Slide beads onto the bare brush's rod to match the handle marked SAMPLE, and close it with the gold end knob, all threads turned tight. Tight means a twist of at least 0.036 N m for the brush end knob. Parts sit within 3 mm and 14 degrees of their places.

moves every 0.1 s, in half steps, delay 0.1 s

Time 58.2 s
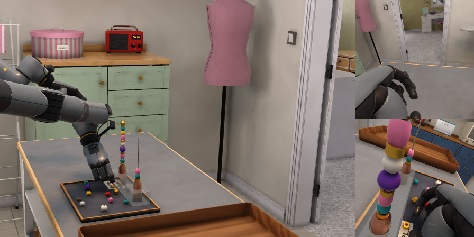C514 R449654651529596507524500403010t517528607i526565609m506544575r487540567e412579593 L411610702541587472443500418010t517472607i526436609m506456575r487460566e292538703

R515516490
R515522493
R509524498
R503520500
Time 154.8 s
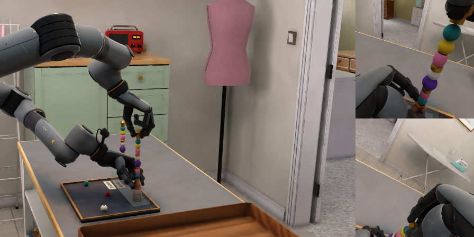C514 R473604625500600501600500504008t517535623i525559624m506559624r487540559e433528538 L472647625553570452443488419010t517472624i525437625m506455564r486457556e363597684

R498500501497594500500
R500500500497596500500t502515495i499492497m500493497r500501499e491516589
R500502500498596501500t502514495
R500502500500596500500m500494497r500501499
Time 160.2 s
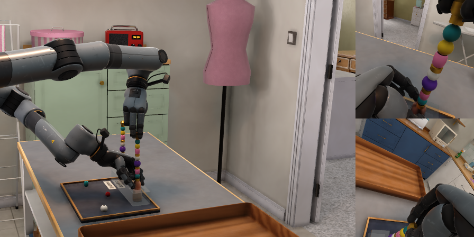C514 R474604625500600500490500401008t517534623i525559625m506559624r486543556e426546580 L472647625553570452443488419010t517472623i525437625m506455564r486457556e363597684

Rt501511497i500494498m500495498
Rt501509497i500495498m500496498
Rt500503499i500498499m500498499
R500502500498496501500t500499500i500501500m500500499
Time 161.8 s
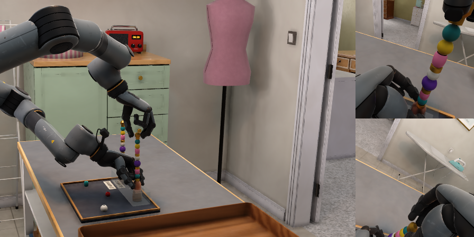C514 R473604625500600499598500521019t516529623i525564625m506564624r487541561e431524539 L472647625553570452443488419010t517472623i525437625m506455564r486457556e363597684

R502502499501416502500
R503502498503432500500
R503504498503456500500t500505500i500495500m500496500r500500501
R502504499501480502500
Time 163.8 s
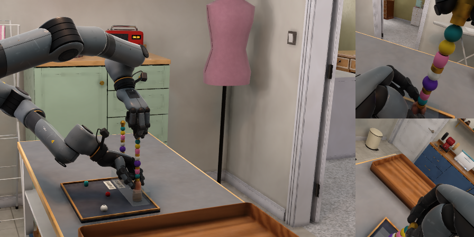C514 R474604625500600500545500410008t517535623i525559624m506560624r487541557e428534570 L472647625553570452443488419010t517472623i525437625m506455564r486457556e363597684

R499502498499580498500t501512496
R499500498498546501500
R499500498500514500500
hold
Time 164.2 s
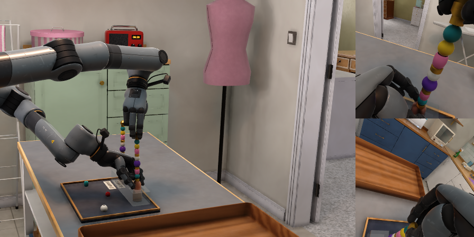C514 R474604625499600500489500401008t517535623i525559624m506560624r486543556e426547581 L472647625553570452443488419010t517472623i525437625m506455564r486457556e363597684

hold
hold
hold
R501500502
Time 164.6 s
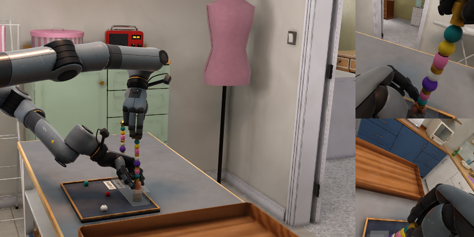C514 R474604625500600500488500401008t517535623i525559624m506560624r486543556e426546580 L472647625553570452443488419010t516472623i525437625m506455564r486457556e363597684

hold
hold
Rt501511496m500494497
Rt500505498i500497499m500497498 Lt504489498
R500500500500494500500t500499500i500501500m500501500
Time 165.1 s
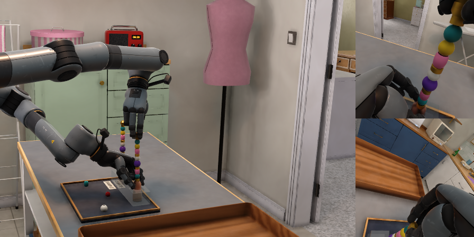C514 R474604625500600500488500401008t517535623i525559624m506560624r486543556e426546581 L472647625553570452443488419010t517472623i525437625m506455564r486457556e363597684

R500498500500464500500
R498498501500430500500t500499500i500502500m500502500
R497500500500406500500t500498500i500502500m500502500
R497500500500396500500t500497500i500503500m500503500
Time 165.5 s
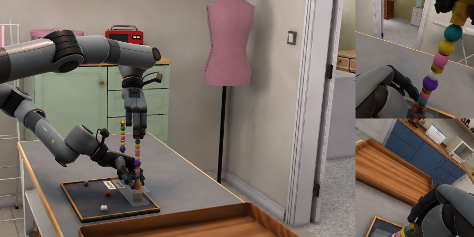C514 R474604625500600500524500403012t517533623i525561624m506562624r486543556e427540576 L472647625553570452443488419010t518472624i525437625m506455564r486457556e363597684

R497500500500392500500t500497500
R497500500501392502500e505444419
R496500501501392502500i500501500r500499502
R496502498500392500500i500501500r500498506
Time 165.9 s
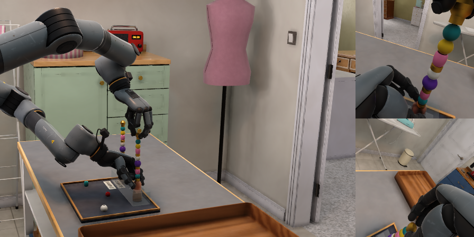C514 R474604625500600500588500452018t517530623i525564625m506565624r486543556e429526559 L472647625553570452443488419010t518472624i525437625m506455564r486457556e363597684

R496502498500390500500t500499500r500497506
R498502497501394502500i500501500r500498507
R499502496501400502500r500499505
R500502497501406502500
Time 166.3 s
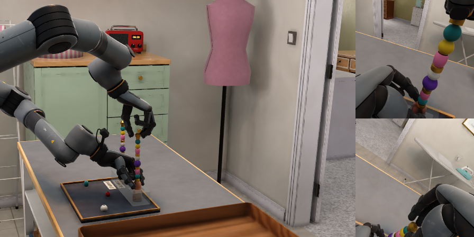C514 R473604625500600499595500532019t517529623i525565625m506565624r487540564e431524539 L472647625553570452443488419010t518472624i525437625m506455564r486457556e363597684

R499502498501420502500
R502502499501432502500r500500501
R503502498502456503500t500504500i500495500m500495500 Lt502489497
R503504498502484503500
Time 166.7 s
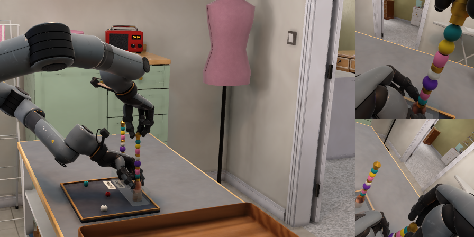C514 R473604625501600499562500578019t517529623i525565625m506565624r487540566e432532525 L472647625553570452443488419010t518472624i525437625m506455564r486457556e363597684

Rm500495500
Rt500503500i500497500m500497500
R498502501500518500500m500498499e496480511
R498502501500540500500t501510497i500495498m500495498r500501498
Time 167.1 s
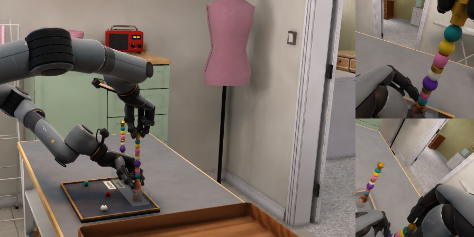C514 R473604625500600500561500579011t517532623i525560625m506560625r487540566e433534523 L472647625553570452443488419010t517472624i525437625m506455564r486457556e363597684

R497502502498562501500t502518494i499492497m500492496r500500497
R500502503498580501500i499492497m500492496
R502502503499592498500t502518494i499491497m500491496r500500497
R502500503499602498500r500500497e492470593
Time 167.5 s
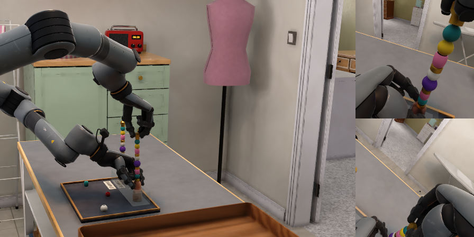C514 R473604625499600500592501540008t516534623i525559624m506559624r487540564e431526531 L472647625553570452443488419010t517472624i525437625m506455564r486457556e363597684

R501500502499608498500
R501502502499610498500t503516494r500500497
R501502502497612500500
R501502502497610500500t502515495m500492497r500501497
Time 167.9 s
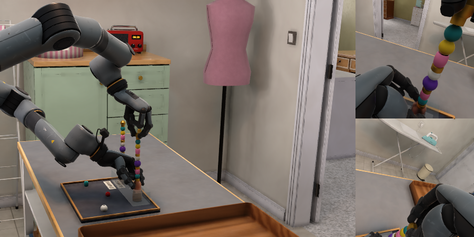C514 R473604625500600501592500461008t516535623i525559624m506559624r487540560e430523551 L472647625553570452443488419010t517472624i525437625m506455564r486457556e363597684

R500502500497610500500
R499502498498610501500i499492497r500501498
R499502498498606501500t502514495
R499502498498596501500
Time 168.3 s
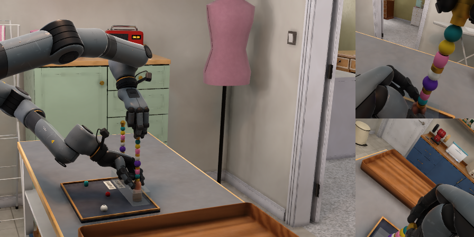C514 R474604625500600500533500406008t516534623i525559624m506559625r487541558e428534570 L472647625553570452443488419010t517472624i525437625m506455564r486457556e363597684

R499502498500576500500t502513496i499493498m500493497r500501499
R500502497500542500500
Rr500501499
hold
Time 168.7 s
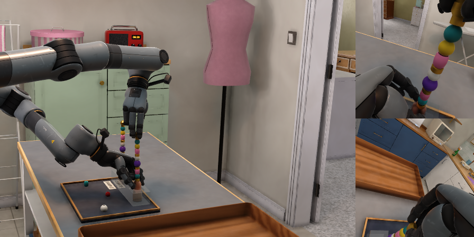C514 R474604625499600500488500401008t517534623i525559624m506559625r486542557e426546580 L472647625553570452443488419010t517472624i525437625m506455564r486457556e363597684

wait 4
R500504500
Rt502512496
hold
hold
Rt501508498i500496499m500496498
R500504500499494498500t500502500i500499500m500499500
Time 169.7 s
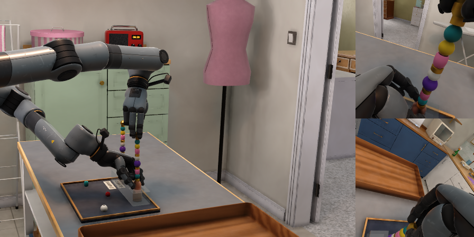C514 R474604625500600500488500401008t517534623i525559624m506559624r486543556e426546580 L472647625553570452443488419010t517472623i525437625m506455564r486457556e363597684

R500504500499464498500t500499500i500501500m500501500
R500504500500430500500t500499500i500501500m500502500
R500502500501406502500t500498500i500502500m500503500
R498500501503396500500t500498500i500503500m500503500e506424434
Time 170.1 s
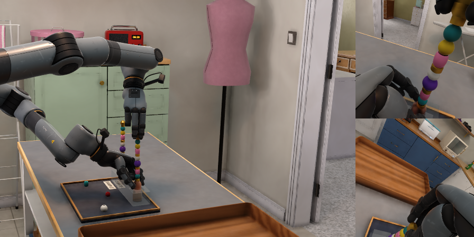C514 R474604625500600499516499401011t517532623i525560625m506560625r486543556e427540576 L472647625553570452443488419010t517472624i525437625m506455564r486457556e363597684

R497500500502394499500t500497500i500503500m500503500
R496500501500392500500
R496500501500390500500t500499500i500502500m500502500r500500501
R497500500500392500500
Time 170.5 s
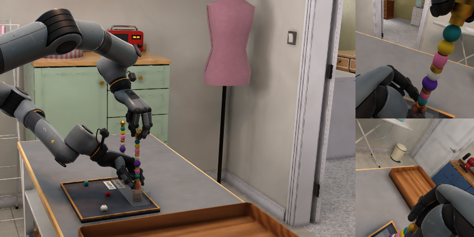C514 R474605625500600500583500444018t517529623i525563625m506564625r486543556e429526560 L471647625553570452443488419010t517472623i525437625m506455564r486457556e363597684

R499502498501392502500r500499505
R499502498501394502500r500498506
R498502497501402502500r500498507e504516412
R498502497501410502500r500499505
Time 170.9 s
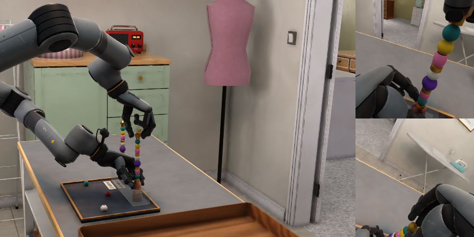C514 R473605625500600499597500523019t517529623i525565625m506565625r487541560e431524539 L472647625553570452443488419010t517472623i525437625m506455564r486457556e363597684

R502502499503420500500r500500504
R503502498503432500500
R503502498501454502500t500505500i499495500m500495500
hold
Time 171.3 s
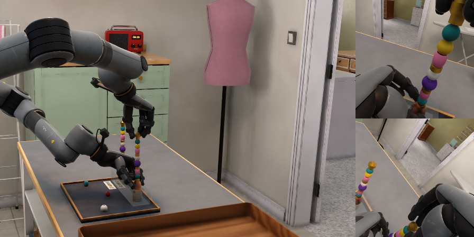C514 R473604625501600500566499575019t517529623i525565625m506565625r487541566e432531525 L472647625553570452443488419010t517472623i525437625m506455564r486457556e363597684

Ri499494500m500495500
Rt500501500i500499500m500499500
R500502500501516502500t501507498i500497499m500497498r500500499
R502504499501538502500t502514495i500494497m500494496r500500497
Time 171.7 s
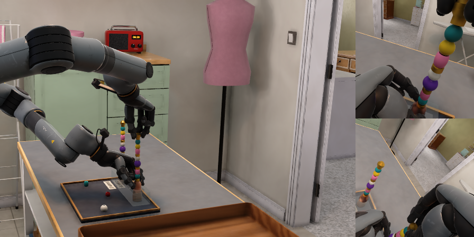C514 R473604625501600500560500580011t516532624i525560625m506561625r487541566e433533524 L472647625553570452443488419010t517472623i525437625m506455564r486457556e363597684

R498504501498560501500t502515495i499493497m500493496
R498502504497578500500t502515495i499493497m500493497r500500497e490450561
R501500504499590498500t502516494i499492497m500491497r500500497
R502500503499600498500t502517494i499491497
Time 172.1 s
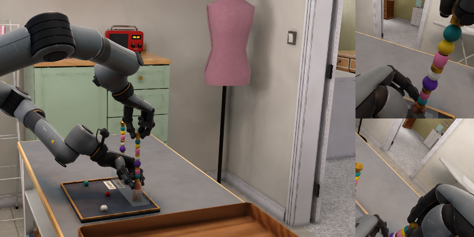C514 R473605625499600500587501549008t517535623i525559624m506560624r487541563e431526532 L472647625553570452443488419010t517472623i525437625m506455564r486457556e363597684

R504500502499608498500r500500497
R503500500499610498500t502517494m500491496r500500497e491500604
R498500501497610500500
R498500501497610500500r500501497
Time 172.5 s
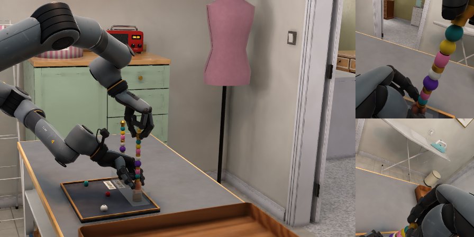C514 R474605625500600501596500473008t517535623i525559624m506560624r487541560e430523551 L472647625553570452443488419010t517472623i525437625m506455564r486457556e363597684

R501500502497610500500
R502502499498610501500
R499502498498608501500t501516494i499492497r500501499
R499502498498596501500
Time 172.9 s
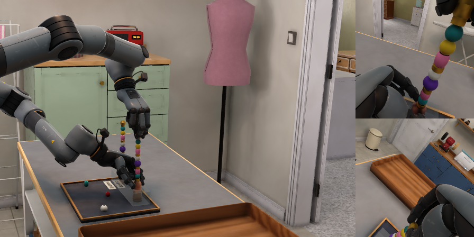C514 R474604625500600500544500410008t517535623i525558624m506560624r487542557e428533570 L472647625553570452443488419010t517472623i525437625m506455564r486457556e363597684

R499502498500578500500
R499500498500544500500
R499500498499514498500
hold
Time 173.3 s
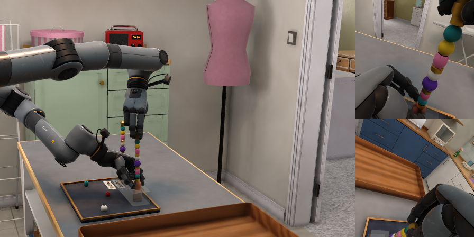C514 R474605625500600500488500401008t516535623i525558624m506560624r486543556e426546581 L472647625553570452443488419010t517472623i525437625m506455564r486457556e363597684

hold
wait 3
R500498500
hold
R500500500
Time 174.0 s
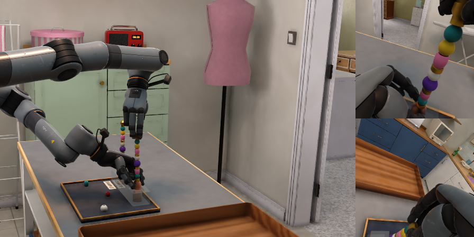C514 R474604625500600500488500401007t516535623i525558624m506560624r486543556e426546581 L472647625553570452443488419010t517472623i525437625m506455564r486457556e363597684

hold
Rt502515495
R499500498501500502500t501507498i500496499m500496498
Rt500499500i500501500m500500501
R500500500501480502500m500501500
R500500500500450500500t500499500i500502500m500502500
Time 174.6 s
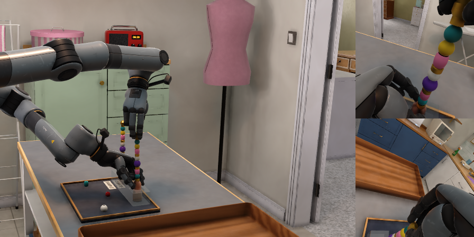C514 R474604625500600500490500401010t516533623i525559624m506561625r486543556e426546580 L472647625553570452443488419010t517472623i525437625m506455564r486457556e363597684

R498500501500426500500t500499500i500502500m500502499
R498500501500414500500t500498500i500503500m500503500
R498500501500408500500i500502500m500502500
R497500500500406500500e503440436
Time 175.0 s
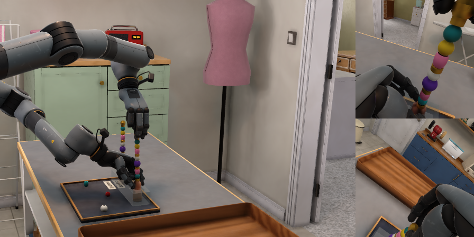C514 R474604625499600500546500411015t516532623i525562624m506563624r486543556e428535572 L472647625553570452443488419010t517472623i525437625m506455564r486457556e363597684

R497500500500406500500
R497500500501408502500
R497500500501408502500
R499500498503406500500
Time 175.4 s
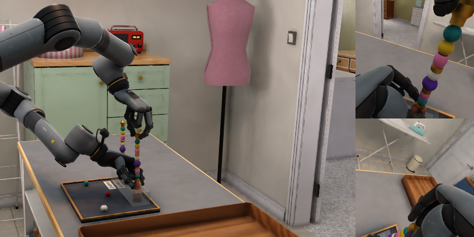C514 R473604625499600499593500464016t516531623i525563624m506564625r486543556e429524557 L472647625553570452443488419010t517472623i525437625m506455564r486457556e363597684

R499500498503408500500
R498502497500408500500r500500501e504504418
R499502498500408500500i500501500r500499503
R500502497501414502500t500499500i500502500r500499505
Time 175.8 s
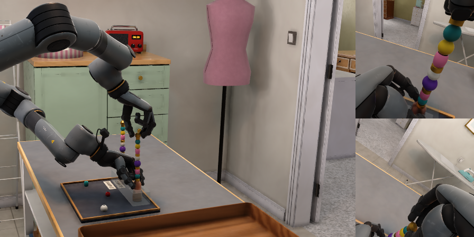C514 R473604625500600499594500534016t516531623i525563624m506564625r486543557e430523539 L472647625553570452443488419010t517472623i525437625m506455564r486457556e363597684

R500502497501424502500t500498500m500501500r500499505
R503502498501436502500r500499506
R503502498502456503500t500503500i500496500m500495500r500499506
Ri500496500m500495500
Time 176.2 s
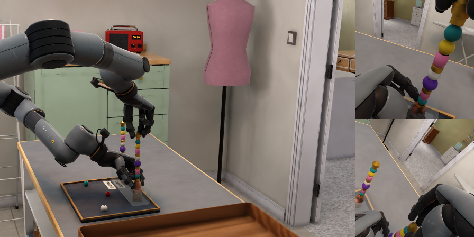C514 R473604625501600499563500578019t516529623i525564624m506565625r487541563e432530526 L472647625553570452443488419010t517472623i525437625m506455564r486457556e363597684

Rm500495500
R498504501500502500500t500503501i500497501m500497500
R500504500500512500500t501501500i500499500m500498499
R500502500500536500500t501509498i500496499m500495498r500500498
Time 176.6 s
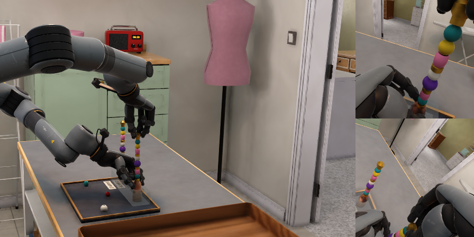C514 R473604625501600500561500580011t516532624i525561625m506560625r487540567e433533524 L472647625553570452443488419010t517472623i525437625m506455564r486457556e363597684

R498502501498558501500t502516494i499493497m500492496r500500497e491454543
R500502503500578500500t502516494
R501500504499590498500t502516494i499491497m500491497r500500497
R502500503499600498500t502516495m500491497r500500497
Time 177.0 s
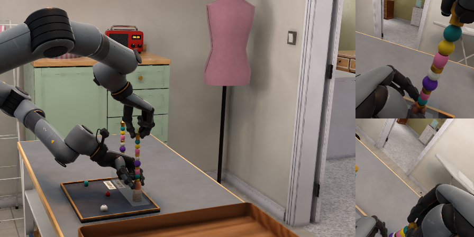C514 R473604625499600500590501543008t517535623i525560624m506559624r487540564e431525532 L472647625553570452443488419010t517472623i525437625m506455564r486457556e363597684

R502500503499606498500t502517494i499490497
R501500502497610500500i499491497r500500497e491500604
R501500502497612500500t501516494i499492497
R501500502497610500500t501515495i499493497m500493497r500500497
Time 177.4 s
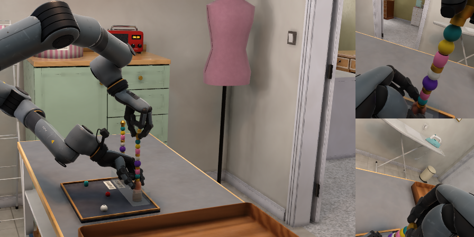C514 R474604625499600500594501465008t517534623i525559624m506558625r487541560e429522551 L472647625553570452443488419010t517472623i525437625m506455564r486457556e363597684

R500500500497610500500t501514496r500501497
R499500498500612500500t501513496i500494498
R499502498500608500500m500494497 Lt501489497
R499502498498596501500r500501499
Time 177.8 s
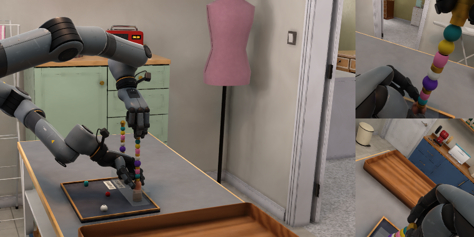C514 R474604625500600501536501407008t516534623i525559624m506558625r487541557e428532570 L472647625553570452443488419010t517472623i525437625m506455564r486457556e363597684

R499502498498582501500t501513496
R499500498499548498500
hold
R502500499500502500500
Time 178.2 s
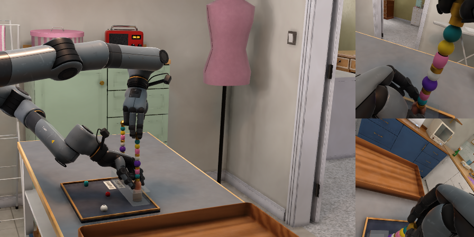C514 R474604625500600500488500401008t516534623i525559624m506559624r486542557e426545580 L472647625553570452443488419010t516472623i525437625m506455564r486457556e363597684

R502500499
hold
Rt501509497i500495498m500495498
Rt500503499i500498499m500498499
R500500500499494498500t500499500i500501500m500501500
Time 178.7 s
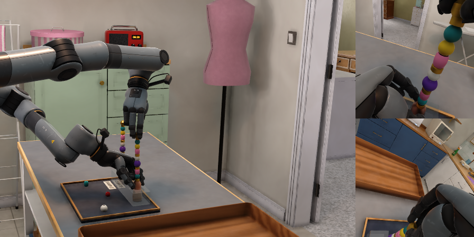C514 R474604625499600500488500401008t516534623i525559624m506559625r486542557e426546581 L472647625553570452443488419010t516472623i525437625m506455564r486457556e363597684

R500500500499468498500t500499500i500502500
R500500500502438499500t500498500i500502500m500502500
R498500501502420499500t500498500i500503500m500503500
R498500501500410500500t500497500i500503500m500504500
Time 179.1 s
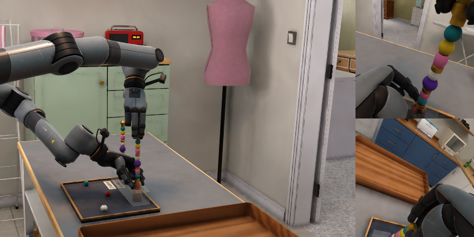C514 R474604625500600500512500401012t516532623i525561624m506560625r486542557e427540576 L472647625553570452443488419010t516472623i525437625m506455564r486457556e363597684

R497500502500406500500e502436442
R497502502500406500500m500501500 Lt503490497
R497502500500408500500m500501500r500500501
R497500500501406502500m500501500r500499503
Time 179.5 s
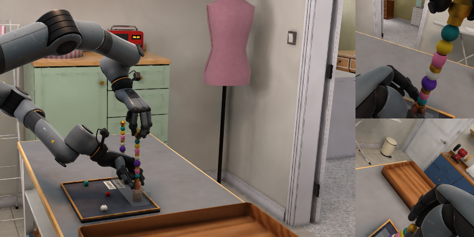C514 R474604625500600500574500432018t516529623i525564624m506564625r486542557e428526564 L471647625553570452443488419010t516472623i525437625m506455564r486457556e363597684

R499500498501406502500
R499502498500406500500r500499504
R498502497500408500500i500501500r500499505e504498418
R498502497501408502500r500499505
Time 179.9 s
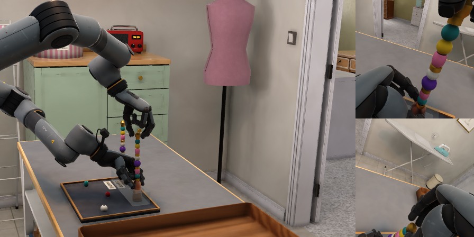C514 R473604625500600500600500497019t516529623i525564624m506565625r487541560e430522546 L472647625553570452443488419010t516472623i525437625m506455564r486457556e363597684

R499502498501412502500r500499505
R500504497501418502500r500500503
R502504496501430502500
R503502498501442502500m500499500r500500501
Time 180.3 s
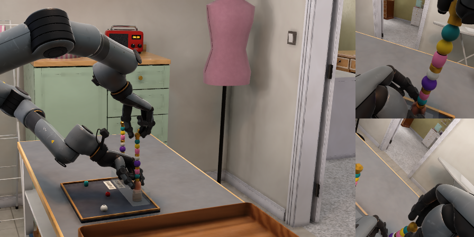C514 R472604625500600499579500561019t516529623i525565624m506565625r487540566e431526530 L472647625553570452443488419010t516472623i525437625m506455564r486457556e363597684

R502502499501464502500t500504500i500496500m500495500
hold
Rt500504500m500495500
R500502500501502502500t500504500i500496500
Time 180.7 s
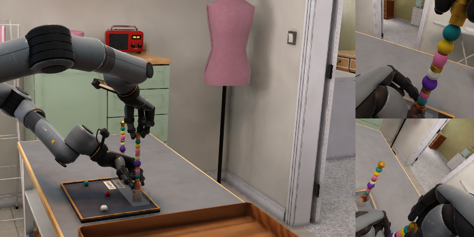C514 R473604625501600500559500581014t516531623i525562624m506561625r487540567e433533524 L472647625553570452443488419010t516472623i525437625m506455564r486457556e363597684

R501502502501520502500t501503499i500499500m500498499
R500502500500542500500t501507498i500498499m500496498r500500497e492462529
R497502502498564501500t501509497i500497499m500495497
R498502504498582501500t501510496i500496498m500494497r500500497
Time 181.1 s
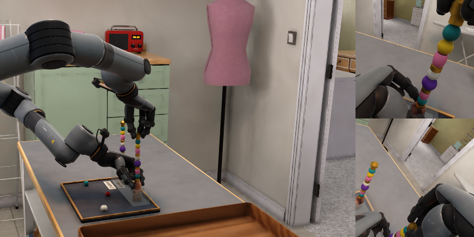C514 R473604625500600500571500571010t517533623i525561624m506560625r487540566e432529527 L472647625553571452443488419010t516472623i525437625m506455564r486457556e363597684

R501500504499594498500t501513496i500494498m500493497r500500497
R504500502498602497500t501514495i499493498m500493497r500500497e489470593
R503500500499608498500t502516495m500492497r500500497
R501500502499610498500t502517494i499492497m500491496r500500497
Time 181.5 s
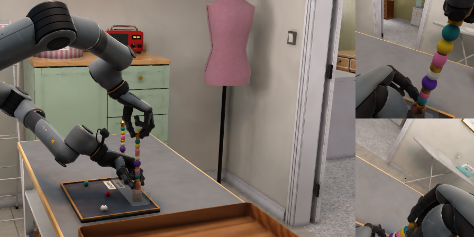C514 R473605625499600501599501511008t517535622i525560624m506559624r487540562e430521543 L472647625553570452443488419010t516472623i525437625m506455564r486457556e363597684

R500500500497610500500i499491497m500490496 Lt504490498
R500500500497610500500t502517494r500501497
R500500500497610500500
R500502500498608501500
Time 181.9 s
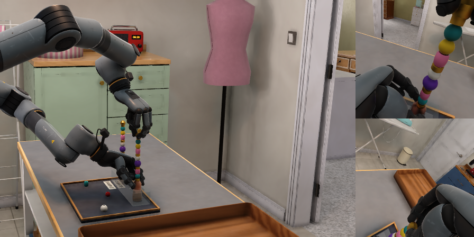C514 R474604625500600501575500433008t517535623i525560624m506559624r487540559e428526563 L472647625553570452443488419010t517472623i525437625m506455564r486457556e363597684

R499502498498606501500r500501499
R499502498498596501500
R499502498500572500500
R499500498500538500500
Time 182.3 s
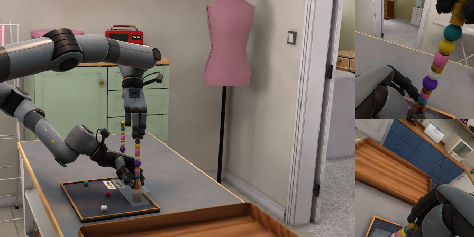C514 R474604625500600500505500400008t517535623i525559624m506559624r487542557e426541578 L472647625553570452443488419010t518472623i525437625m506455564r486457556e363597684

Rt502516494i499492497m500491496r500501500
hold
hold
Rt501510498i500495499m500495498
